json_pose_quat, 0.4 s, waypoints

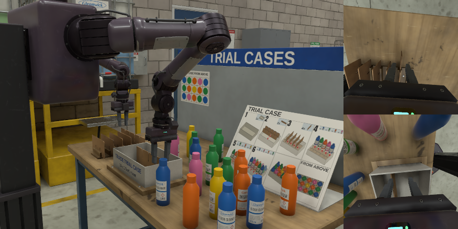R 358 -124 917, -5 0 -100, -99 14 5, 42. L 537 390 936, 0 0 -100, 99 -14 0, 26. Base. Camera -332 -934 1290, 66 72 -19, 74 -68 1
{"right": {"position": [0.358, -0.124, 0.917], "rotation": [0.016, 0.656, -0.755, -0.017], "gripper": 0.042}, "left": {"position": [0.537, 0.390, 0.936], "rotation": [0.001, 0.755, 0.656, 0.001], "gripper": 0.026}, "base": [0.000, 0.000, 0.000]}

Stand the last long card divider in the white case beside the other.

{"right": {"position": [0.358, -0.124, 0.915], "rotation": [0.018, 0.656, -0.754, -0.020]}, "left": {"position": [0.539, 0.389, 0.895], "rotation": [0.000, 0.755, 0.656, 0.000]}}
